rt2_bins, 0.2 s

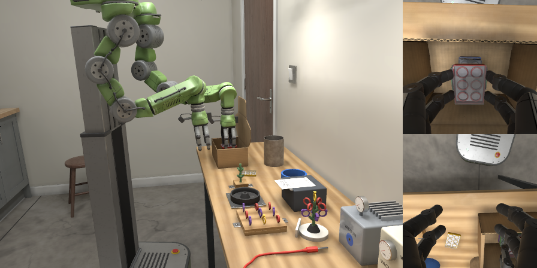R 350 -78 931, 8 2 -100, -18 98 0, 82, tips 18 -49 146, 18 49 146, -18 48 147, -18 -49 147. L 458 73 883, 0 0 -100, -18 98 0, 45, tips 18 29 146, 18 -32 146, -18 -31 146, -18 30 146. Base. Camera 490 -1425 1315, -10 96 -24, 99 9 -5

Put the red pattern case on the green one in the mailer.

0 128 128 128 128 128 128 89 128 128 128 128 128 128 128 128 128 128 128 128 128 128 120 127 128 128 194 128 128 128 128 128 128 128 128 128 128 128 128 128 128 128
